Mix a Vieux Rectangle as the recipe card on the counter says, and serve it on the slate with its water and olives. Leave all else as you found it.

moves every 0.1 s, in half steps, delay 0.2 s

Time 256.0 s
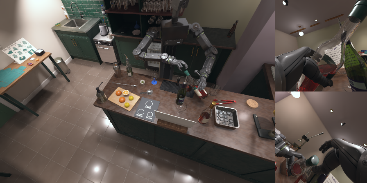C551 R580700463555561443544421458050t513507604i520570605m505571605r492534556l483533550e478700532 L608733432441559445500568573070t513505604i518417606m504426607r488426604l477421590e670721539

L535554451519474531500
L536554447525470543500
L532544452530466551500
L525522462532468555500
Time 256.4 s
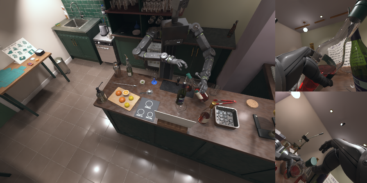C551 R580700463555561443544421458050t513507604i520570605m505571605r492534556l483533550e478700532 L613740425439555443483561578070t513505604i518417606m504426607r488426604l477421590e661725537

L518504471533470556500
L512490479532472558500
L511486485532472555500
L508490489530476551500
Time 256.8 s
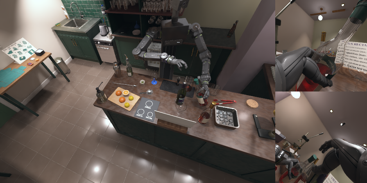C551 R579700463555561443544421458050t513507604i520570605m505571605r492534556l483533550e478700532 L617745417433546442453535581070t512505604i518417606m504426607r488425604l477421590e654727534

L507502490527480542500
L506520495518486530500
L504534498511490518500
L503540502
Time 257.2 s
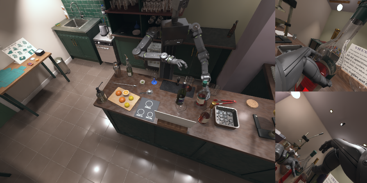C551 R579700463555561443544421458050t513507604i520570605m505571605r492534556l483533550e478700532 L618745414429536440437505577070t510504604i518417606m504426607r488425603l477421590e649727533

L502532504
Lt508442490i499527501m500519496r501507500
L501504506
hold
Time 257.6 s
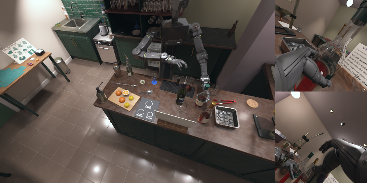C551 R580700463555561443544421458050t513507604i520570605m505571605r492534556l483533550e478700532 L618752413429534439434499575070t509504604i518417606m504426607r488424603l477421590e647727532

Lt509442490
hold
hold
hold
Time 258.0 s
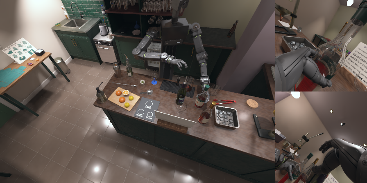C551 R579700463555561443544421458050t513507604i520570605m505571605r492534556l483533550e478700532 L619753413429534438434499575070t511504604i518417606m504426607r489425603l477421590e646727532

L498492506
Lt509442490i499528501r500506500
R502496504 L499492509
L500492507502500501500
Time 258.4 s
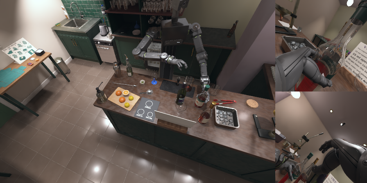C551 R579700463555561443544421458050t513507604i520570605m505571605r492534556l483533550e478700532 L619753413429534438434499575070t511504604i518417606m504426607r489425603l477421590e646727532

hold
R499498504
hold
hold
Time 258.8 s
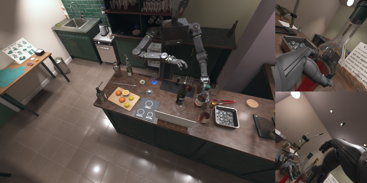C551 R580699463555561443544421458050t513507604i520570605m505571605r492534556l483533550e478700532 L619752413429534439434498575070t513504604i517417606m504426607r488425603l477421590e647727532

hold
hold
hold
hold
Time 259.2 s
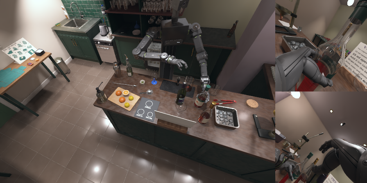C551 R580699463555561443544421458050t513507604i520570605m505571605r492534556l483533550e478700532 L619752413429534439434498575070t513504604i517417606m504426607r488425603l477421590e647727532

hold
hold
hold
L498496506
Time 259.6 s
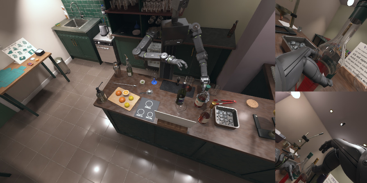C551 R580699463555561443544421458050t513507604i520570605m505571605r492534556l483533550e478700532 L619752413429534439434498575070t513504604i517417606m504426607r488425603l477421590e647727532

L499500504
L499504504497500500500
L499506504
L499506504
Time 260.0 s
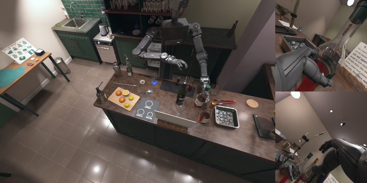C551 R580699463555561443544421458050t513507604i520570605m505571605r492534556l483533550e478700532 L619753413429534439434498575070t513504604i517417606m504426607r488425603l477421590e646727532

L499506504
L499506504
L500508507
L500508507
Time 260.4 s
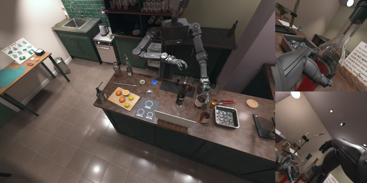C551 R580699463555561443544421458050t513507604i520570605m505571605r492534556l483533550e478700532 L619755413429533438434499575070t513504604i517417606m504426607r488425603l477421590e645726531

L500508507
L499492504
hold
L500492503t505442490r500506500
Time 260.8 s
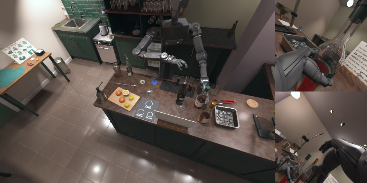C551 R580699464556561443544421458050t513507604i520570605m505571605r492534556l483533550e478700532 L619756413429533438434500575070t514505604i517417606m504426606r489425603l477421590e645726530

hold
hold
hold
hold
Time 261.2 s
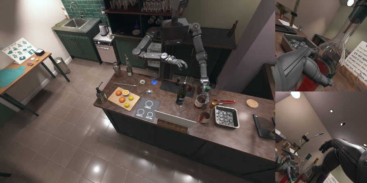C551 R580700463555561443544421458050t513507604i520570605m505571605r492534556l483533550e478700532 L619756413429533438434499575070t514505604i517417606m504426606r488426603l477421590e645726531

Lt504442490r501505500
hold
hold
R499506509502504494500 Lt504450494i500523502m500516497r500505500
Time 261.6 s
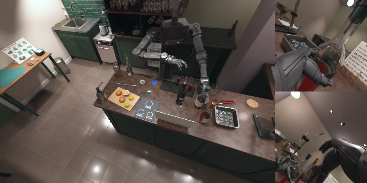C551 R580699463555561443544421458050t513507604i520570605m505571605r492534556l483533550e478700532 L619756413429533438434499575070t513505604i517417606m504426606r489425603l477421590e645726531

R497516515505508489500 L499496504t502479502i500509502m500507500r500502500
R491534526511516478500 Lt501500500i500499500m500499500r500499500
R485550534516524467500 L498496506500502500500t500501500l500499500
R481562540521530461500 Lt500502500i500499500m500499500r500499500l500498499
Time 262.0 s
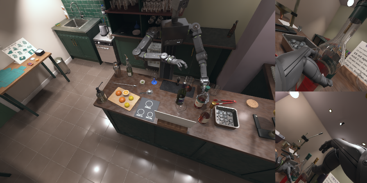C551 R579701464556560443540420456050t513507604i520570605m505571605r492534556l483533550e479705534 L619756413429533438434499575071t513505604i517416606m504425607r488425603l477421590e645726531

R479564539522532459500 Lt500502500i500499500m500499500r500498500l500497499
R483552534517526466500 L499498504500500500500t501504500i500497499m500496500r500495500l500496498
R488538523513520475500 L501496506t502507498i501488493m500484498r501487499l500489494
R492520514 L507494510t502511495i501480487m500480494r501482495l500485490
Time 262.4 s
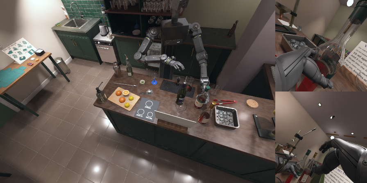C551 R577711470559554440515420442050t513508604i520570605m505571605r492534556l483533550e483725545 L619756413428533439435499576079t512509603i516413605m504423607r488422603l477420590e646726530

L518488520t505515490i501481487m500481492r501484494l500487491
R500502503 L535480533t500511492i501490493m500488493r500489494
L549470545t498503497i500499499m500494496r500493495
L558462557499498502500t497497501i500503502l499496497
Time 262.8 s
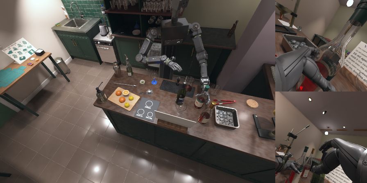C551 R575714472560552439504422438050t513508604i520570605m505571605r492534556l483533550e484730549 L620755415428533439435499576080t515524596i517394593m504402601r489404599l477407582e649728533

L562452565497494500500i500504503l499496497
L567432571496488502500t500498501i500504504
L572414574493480503500r500499500
L576400575492474504500e529536573
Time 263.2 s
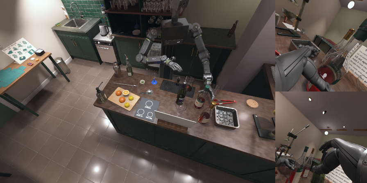C551 R576714472560552439504422438050t513508604i520570605m505571605r492534556l483533550e484730549 L630748424430533437433499574080t513523596i518396595m503398598r489399595l476402578e659734544

L578394576491470506500e522530565
L578392576491470506500e519522556
L576392575491470506500e519514546
L570398571492472504500
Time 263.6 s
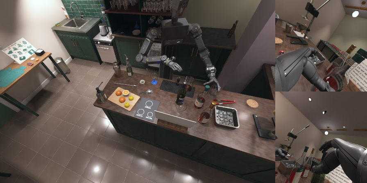C551 R576714472560552439504422438050t513508604i520570605m505571605r492534556l483533550e484730548 L643732435439529426423500564080t513523596i518398597m503398598r489398595l476402578e664739556

L564410561495476504500
L548430547495482504500
L534450532496488502500
L517472517497492500500
